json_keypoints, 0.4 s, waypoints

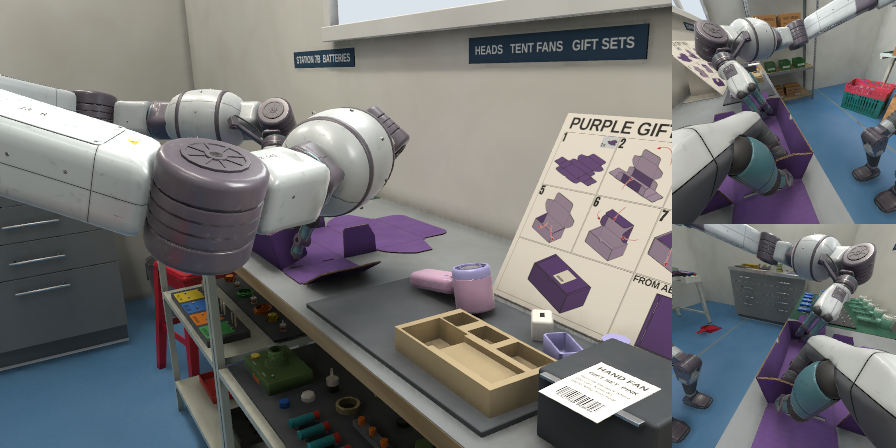R 705 -100 42, -42 1 -91, 2 100 0, 2, tips 20 46 153, 28 67 154, 5 69 155. L 710 110 43, -42 1 -91, 2 100 0, 1, tips 21 -47 154, 29 -68 154, 6 -70 156. Base. Camera 283 -1086 368, 44 86 -26, 88 -47 -6
{"right": {"points": [756.1, -100.7, 151.0, 705.2, -110.9, 42.3, 705.6, -89.3, 42.2], "thumb": [20.4, 46.1, 153.4], "index": [27.7, 67.0, 153.6], "middle": [5.3, 69.0, 155.0]}, "left": {"points": [761.3, 109.7, 152.1, 710.7, 121.2, 43.4, 710.2, 99.7, 43.4], "thumb": [20.7, -46.6, 154.0], "index": [29.4, -67.6, 153.9], "middle": [6.2, -69.5, 155.6]}, "base": [0.0, 0.0, 0.000]}

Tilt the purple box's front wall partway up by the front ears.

{"right": {"points": [755.9, -100.3, 151.8, 704.8, -121.0, 43.2, 705.8, -78.4, 42.9], "thumb": [21.3, 34.5, 153.1], "index": [28.6, 81.2, 154.6], "middle": [5.3, 79.2, 155.0]}, "left": {"points": [761.6, 110.6, 150.6, 711.2, 132.7, 41.8, 710.4, 89.6, 42.0], "thumb": [21.7, -34.3, 152.6], "index": [29.4, -82.9, 153.9], "middle": [6.2, -79.8, 154.5]}, "base": [-0.2, 0.4, 0.000]}
